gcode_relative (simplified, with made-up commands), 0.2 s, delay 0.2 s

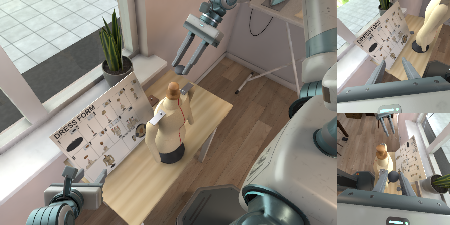R 502 -109 414, 11 63 -77, 99 -17 0, 41. L 513 320 268, 41 -53 -74, -79 -61 0, 60. Base. Camera 194 383 948, 34 -48 -81, -79 -62 4

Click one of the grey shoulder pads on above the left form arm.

T1 G91 G1 X-6.1 Y5.9 Z-18.5 A0.0 B0.0 C0.0 S1.3
T2 G91 G1 X0.0 Y0.4 Z-0.1
